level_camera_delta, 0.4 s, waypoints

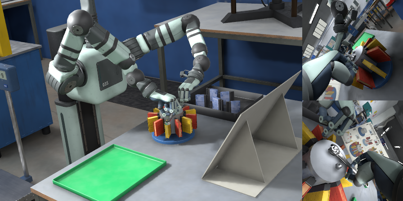R 16 679 1525, 18 96 -20, 93 -23 -29, 2, tips 15 29 90, 15 50 92, 5 37 53, -8 36 47. L 62 682 1631, -19 93 -30, 52 36 78, 0, tips 18 -37 68, 14 -41 105, 5 -37 63, -8 -33 56. Base. Camera 784, -3 37 93, 100 9 0

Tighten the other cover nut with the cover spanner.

R484502504500520499498t501507497i503487492m500500500r500499501 L499503500501500500500t500500500i500501500m500501501r500500500 B500500500
